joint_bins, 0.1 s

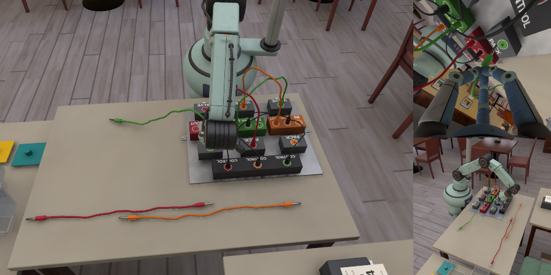R joints 1 44 78 -6 94 60, 410 -33 145, -69 -9 -72, 40 -87 -28, 0, tips 0 -7 147, 6 3 146, -5 8 148. Torso joints 283. Base. Camera 1067 -35 884, -65 -1 -76, -3 100 1

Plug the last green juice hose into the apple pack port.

128 129 128 128 128 128 0 128 128 128 128 128 128 128 128 128 128 128 128 128
